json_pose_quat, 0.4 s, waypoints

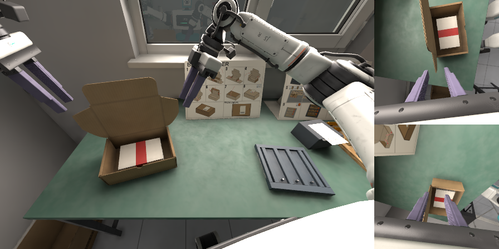R 535 -124 951, 1 43 -90, -100 -1 -1, 45. L 557 248 991, 2 -17 -98, -100 -1 -2, 45. Base. Head -16 44. Camera 149 -23 1209, 69 -20 -69, -27 -96 0
{"right": {"position": [0.535, -0.124, 0.951], "rotation": [0.160, -0.693, 0.686, 0.152], "gripper": 0.045}, "left": {"position": [0.557, 0.248, 0.991], "rotation": [0.055, 0.707, -0.702, 0.068], "gripper": 0.045}, "base": [0.000, 0.000, 0.000], "head": [-0.277, 0.768]}

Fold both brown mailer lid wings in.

{"right": {"position": [0.560, -0.123, 0.953], "rotation": [0.175, -0.690, 0.683, 0.162]}, "head": [-0.274, 0.768]}
